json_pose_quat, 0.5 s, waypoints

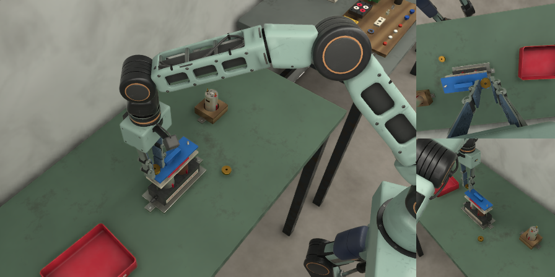R 622 43 1030, 0 0 -100, 24 97 0, 25. Base. Camera 333 531 1841, 19 -59 -79, -95 -31 1
{"arm": {"position": [0.622, 0.043, 1.030], "rotation": [0.001, -0.120, -0.993, 0.001], "gripper": 0.025}, "base": [0.000, 0.000, 0.000]}

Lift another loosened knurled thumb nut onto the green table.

{"arm": {"position": [0.575, 0.112, 0.995], "rotation": [0.004, -0.458, -0.889, 0.002], "gripper": 0.018}}
